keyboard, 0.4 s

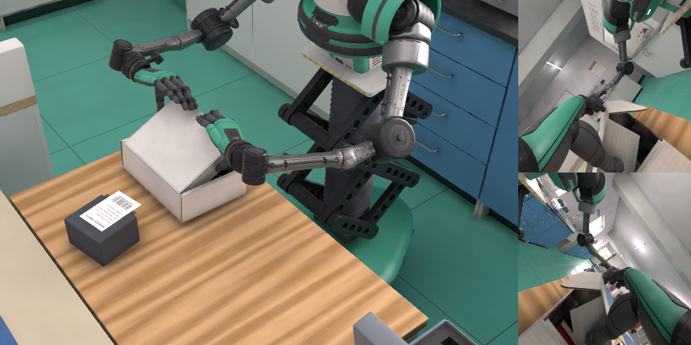R -204 997 1457, 35 72 -59, 70 -62 -34, 96, tips 16 -10 123, 22 106 124, 4 106 125, -13 106 122, -28 104 102. L -105 1000 1329, -47 73 50, 14 62 -77, 96, tips 16 9 122, 21 -97 127, 4 -106 125, -13 -107 122, -28 -104 102. Base. Camera 1144, 0 63 77, 100 0 0

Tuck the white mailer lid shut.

L> x15 index 0 -5 -2
